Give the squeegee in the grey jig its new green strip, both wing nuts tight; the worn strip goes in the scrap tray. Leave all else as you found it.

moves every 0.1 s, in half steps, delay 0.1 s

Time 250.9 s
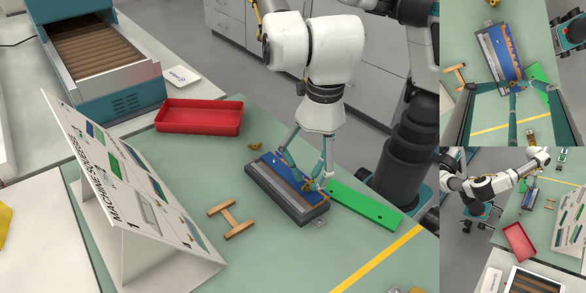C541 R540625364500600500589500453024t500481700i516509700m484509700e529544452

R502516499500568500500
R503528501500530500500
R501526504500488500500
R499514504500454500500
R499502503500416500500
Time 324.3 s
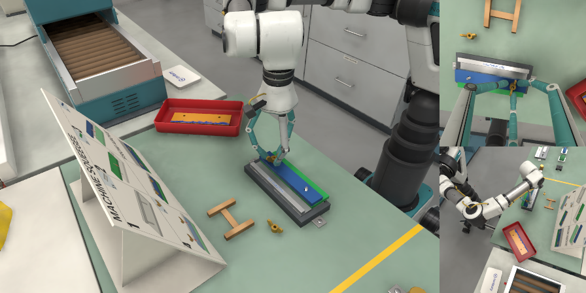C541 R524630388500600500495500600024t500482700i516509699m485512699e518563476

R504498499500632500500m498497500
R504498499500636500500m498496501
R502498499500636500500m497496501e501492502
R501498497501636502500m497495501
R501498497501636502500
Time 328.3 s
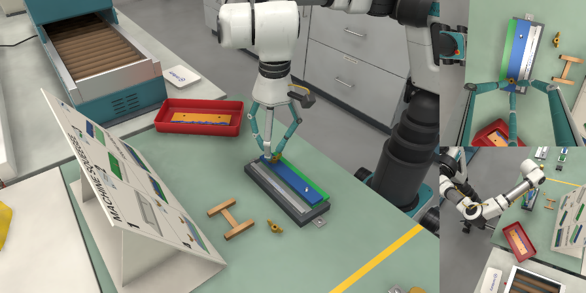C541 R522626388500600500406500467024t500482700i516509699m484509700e518564476

R502528499
R502526499500490500500
R504514501
R504502501
hold
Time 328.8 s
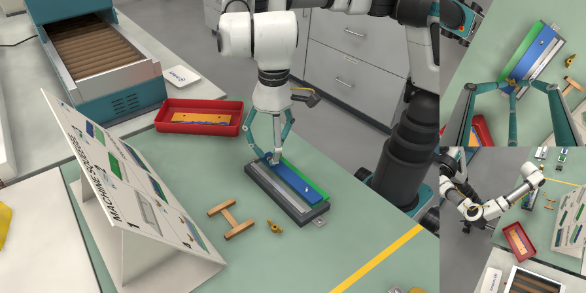C541 R522630388500600500420501440024t500482700i516509699m484509700e518567477

hold
R503498501500524500500
R505498503500550500500
R508498504500582500500e500494506
R508496506500604500500
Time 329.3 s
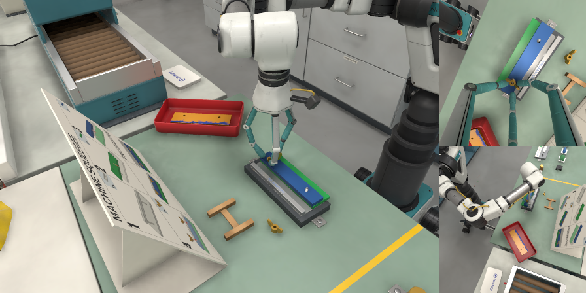C541 R523630389501600500411501455024t500482700i516509699m484509700e518566477

R510496505501618502500
R512498505500624500500
R513498500500626500500
R513496500500626500500t500500499
R512496498500626500500
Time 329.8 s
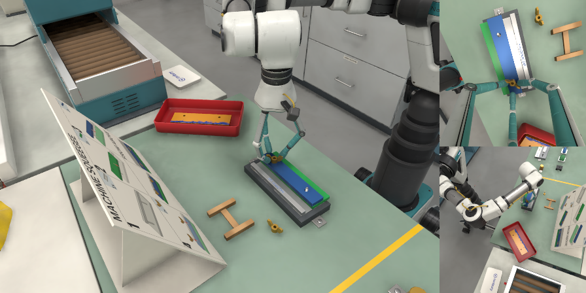C541 R524630390501600500409501542025t500481700i517509699m484509700e518565478

R511496496500622500500e500494500
R511496494500608500500
R509496495501590502500
R506496494501578502500
R504496494500574500500t500499501i499500500
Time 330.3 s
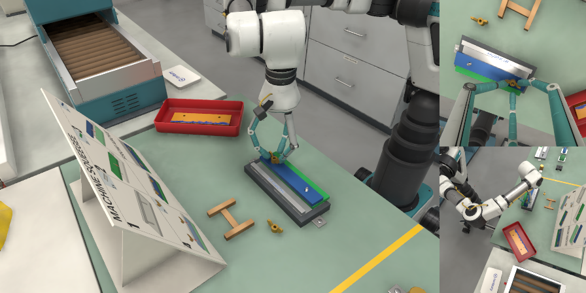C541 R526630389500600500468500595025t500482699i517509699m484509700e518564477

R503496495500572500500
R503498495498572501500i498500500
R502498493498572501500i497500500
R502498493500572500500
R500498494500572500500i496500499
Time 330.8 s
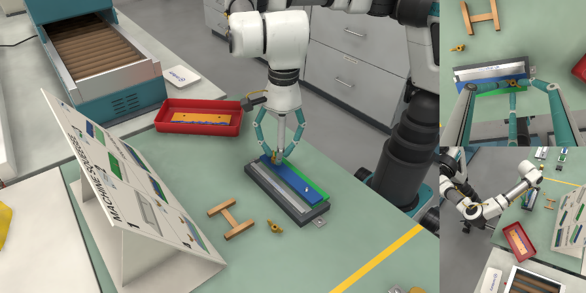C541 R527630388500600499522500598025t500482699i519509700m484509700e518564476

R500498494500570500500t500498500i495500499e501492497
R499498496501556502500i494500499
R499498498501540502500t500497501
R497498499500530500500i492500498
R498498501500526500500t500496501i491500498
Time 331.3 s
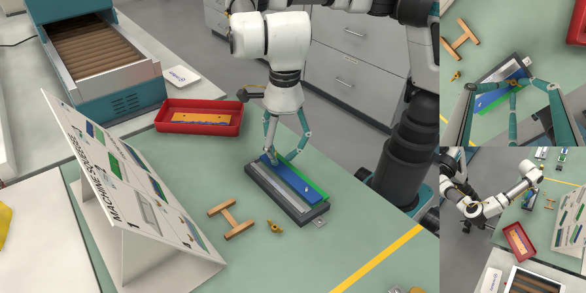C541 R527630387500600500560500580026t500483699i520509701m484509700e518563475

R498498501500526500500i490500498
R498498501500524500500i489500498
R502498499500496500500i488501497
Ri487501497
Rt500496501i486501497
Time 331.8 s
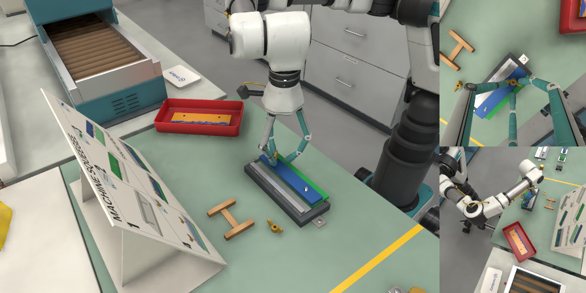C541 R527630387500600500568500574026t500482700i520509700m484509700e518563475

Ri487500497
Ri486500497
R503498501500494500500t500496500i486500496
R501498504500454500500
R502496506500414500500i485500496
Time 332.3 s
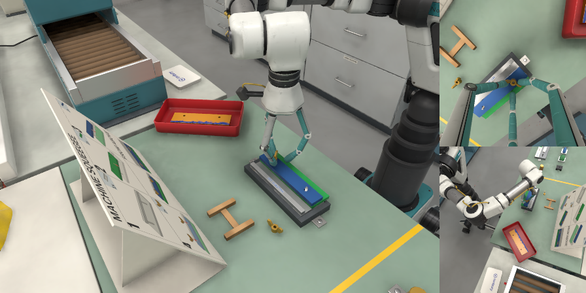C541 R527630387500600500563500578026t500482699i518509700m484509700e518563476

R502488506500422500500t500496501
R503480503500456500500
R504474501t500503499i497495499m505497499
R506472498t500500499i508500501m497502500
R506472498501498502500t500499500i510500501
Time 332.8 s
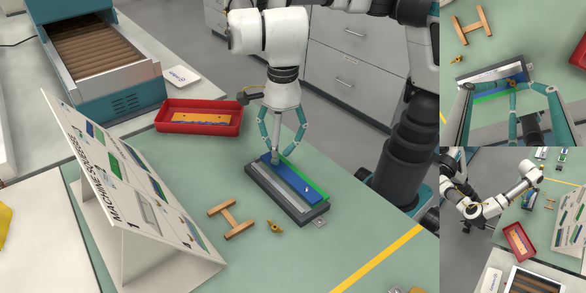C541 R526628388500600500528500596023t500478700i510510698m485509700e518563476

R504474499i509502501
R500476494500488500500i504501501
R500480485500474500500
R495484466500440500500
R494488449500408500500
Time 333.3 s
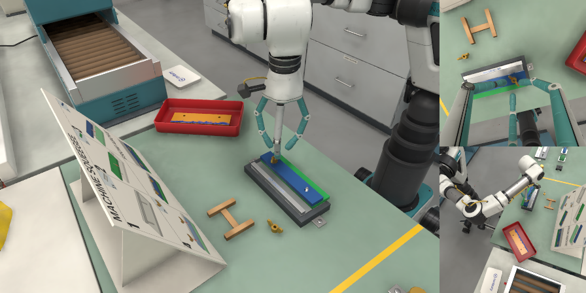C541 R526623386500600500518500598032t500477700i520511700m481511700e519560473

R492492435500382500500
R491496427500368500500e518502431
R490498423498360501500e521500428
R489498421498358501500
R490498423498358501500
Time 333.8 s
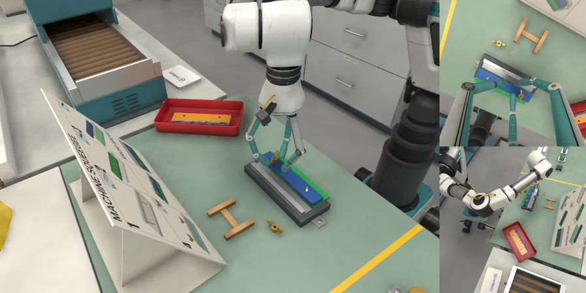C541 R524622372501600500433500574032t500477700i520511700m481511700e523560458

R490498423498358501500
R490500423498358501500
R490506423499358503500
R491522427499364503500
R494538435498378501500
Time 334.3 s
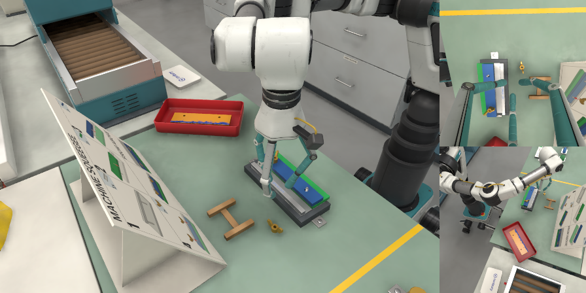C541 R521623355501600501403501477032t500477700i520511700m481511700e531561441

R495548453498412501500
R498548473498448501500
R499538490499476503500
R501526497
R502514499
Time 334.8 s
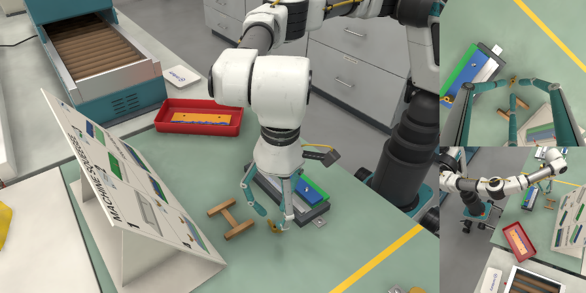C541 R520633347501600501427501432032t500477700i520511700m481511700e535566435

hold
hold
hold
R504516501
R504534501
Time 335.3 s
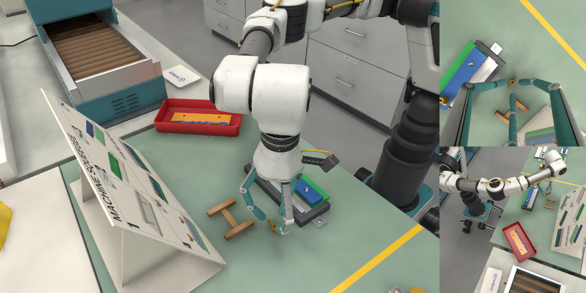C541 R520634347500600500427500431032t500477700i520511700m481511700e534567435

R505542503500502500500
R504534501t500503500i497499500m503498500
R504520501t500509500i492496500m508495500
Rt500502499i498499499m502499499
R503502501t500506498i492496497m507496497
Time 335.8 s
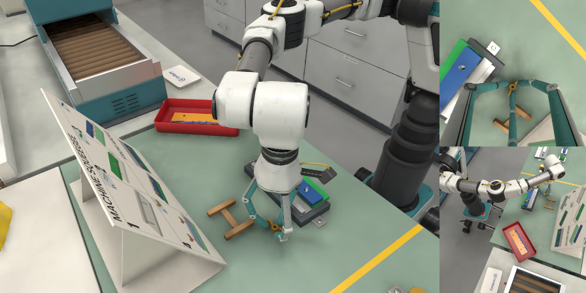C541 R520641347500600500427500432021t500484700i515509700m486508700e534570435

Rt500503500i498499500m502499500
Rt500503501i498499501
Rt500497501i499499501m501499501
Rt500501500i499499500
Rt500507498i494496498m507496498
Rt500511497i489494496m511494496
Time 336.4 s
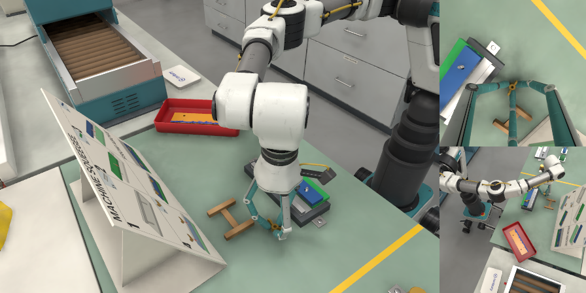C541 R520642347500600500427500432015t500484699i511507699m489506699e534571435

Rt500511496i487492495m512493495
hold
Rt500505498i493494496m506496497
hold
Ri493494497
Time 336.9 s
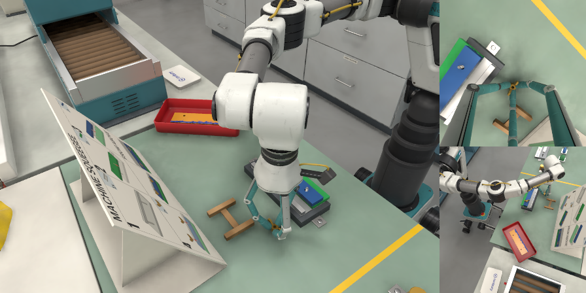C541 R520642347500600500427500432010t500488699i510507698m491505698e534571435

Rt500506498
R504496499
R504484499
R504468501500498500500
R511438507500492500500
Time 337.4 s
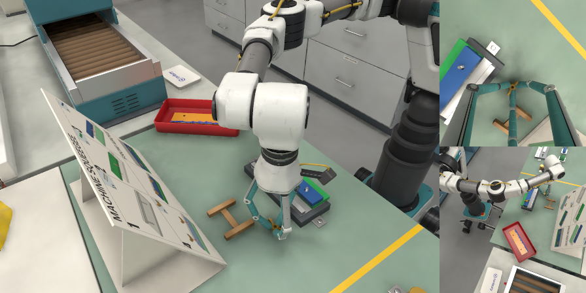C541 R520641347500600500427500432010t500487699i510506698m491505698e534570435

R523418520500480500500
R549418543500456500500
R576438566500432500500
R585464576500422500500
R579484569500426500500t500507498i491493496m508497497
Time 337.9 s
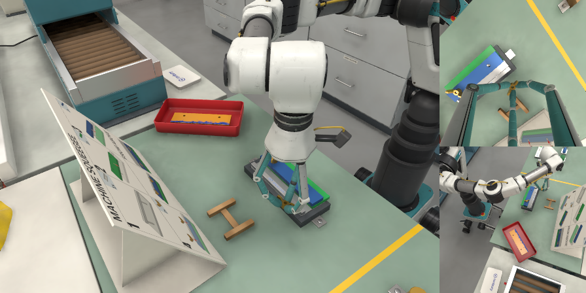C541 R527627353500600500444500417010t500487699i510506698m491505698e530563442

R561500552502442499500t500509498i490492496m509496497
R543510535502460499500t500510497i488491495m511495496
R525512519502478499500t500509497
R513512508m510494496
R507510502501498497500
